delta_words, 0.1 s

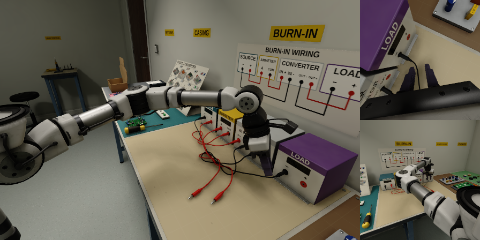R 256 381 446, 33 93 -15, -41 0 -91, 26. Base. Camera 466, -1 43 90, 100 2 0

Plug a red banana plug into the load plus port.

R left 19 down 3 near 3 cw 19 B500500500
